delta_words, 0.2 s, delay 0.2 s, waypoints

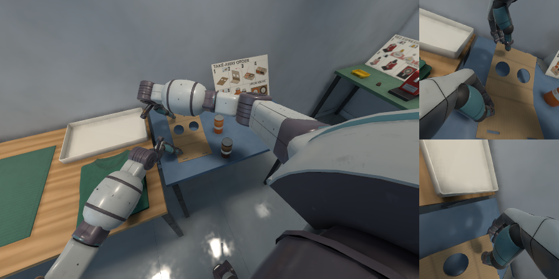R -229 612 702, 55 81 20, -65 26 71, 34, tips 22 30 153, 31 85 155, 6 85 155. L -170 703 508, 70 67 25, 57 -31 -76, 0, tips 21 -45 154, 26 -59 153, 9 -55 79. Base. Head -38 50. Camera 720, 0 77 64, 100 0 0

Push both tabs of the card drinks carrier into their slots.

R right 10 up 30 near 19 tipnear 11 cw 5 tipleft 10 close 1t500499500i500498499m500500499 L right 1 down 14 near 3 tipnear 1 ccw 1 tipleft 1t502482494i501509496m500501501 B500500500
